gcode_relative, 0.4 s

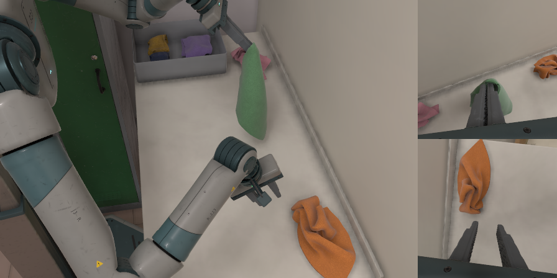R 571 -329 170, 42 13 -90, -91 6 -42, 40. L 657 62 356, 62 -27 -74, -38 -92 2, 3. Base. Camera 258 -855 1029, 20 65 -73, 95 -30 -1

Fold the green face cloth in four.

T1 G91 G1 X0.1 Y0.3 Z0.1
T2 G91 G1 X2.7 Y17.9 Z-7.5 A-5.9 B-0.1 C8.9 S0.0
